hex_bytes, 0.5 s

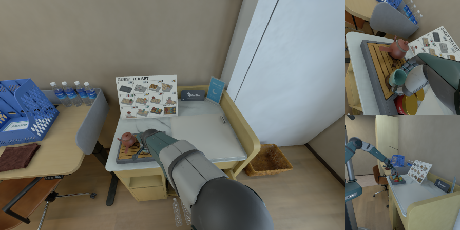R -148 613 376, 6 100 5, -59 -1 81, 44, tips 16 16 124, 23 76 125, 6 75 125. Base. Head 60 45. Camera 695, 0 70 71, 100 0 0

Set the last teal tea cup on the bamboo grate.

8068048817EA7EB7EAB1D7FC79181980B83580D80583A81A800800800800800
